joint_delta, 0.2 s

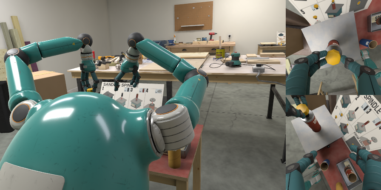R joints 124 34 -44 95 87 -98 114, 484 99 1024, 21 40 -89, 90 -44 1, 84, tips 0 -51 145, 12 50 147, -12 50 147. L joints -12 133 66 96 -57 97 -67, 462 283 1007, 1 1 -100, -33 -94 -1, 31, tips 0 25 145, 12 -22 146, -12 -23 146. Torso joints 323. Base. Camera -422 -381 1279, 88 38 -29, 38 -92 -6

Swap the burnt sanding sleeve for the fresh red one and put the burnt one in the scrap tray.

R500500500500500500500501t500500500i500501500m500500500 L495498506502498500412485t500472488i500522492m500523491 B500500500
